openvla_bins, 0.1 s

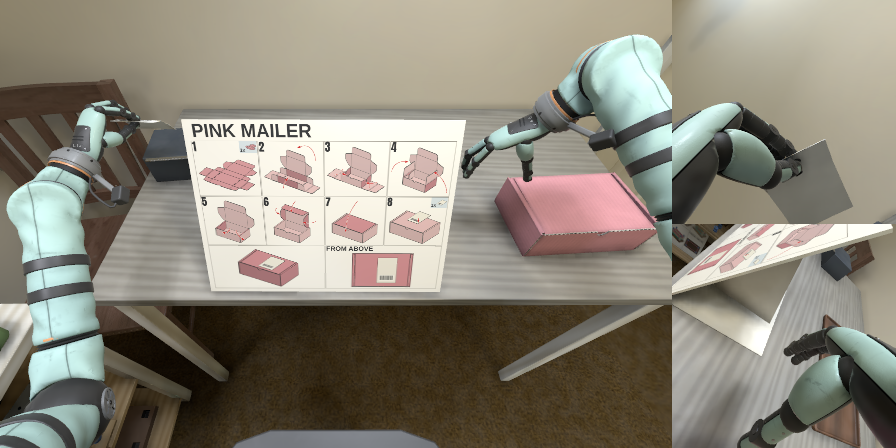R 289 -89 560, 13 64 76, -95 -13 28, 81, tips 13 -11 103, 18 89 104, 3 90 105. L -368 -186 563, 24 -42 88, 5 91 42, 0, tips 13 -35 104, 17 -43 105, 3 -45 105. Base. Head 0 43. Camera 1333, 0 -61 -79

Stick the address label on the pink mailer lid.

128 128 128 128 128 128 253 128 128 128 128 128 128 128 128 128 129 120 108 132 128 128 0 128 128 128 128 128 128 128 128 128 128 128 128 128 128
